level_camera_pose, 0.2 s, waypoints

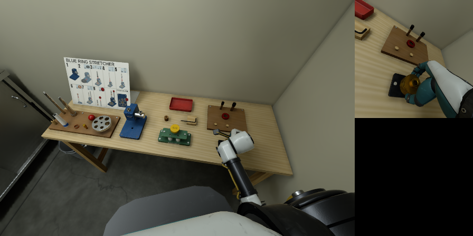R 278 694 365, -2 100 0, 46 1 89, 52, tips 15 13 124, 24 80 125, 6 80 125, -10 42 56, -22 41 52. Base. Camera 1543, 0 79 61, 100 0 0
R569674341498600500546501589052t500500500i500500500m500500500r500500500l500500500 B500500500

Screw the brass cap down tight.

R569673342499600500580501560037t501514498i499492499m500492499r500501499
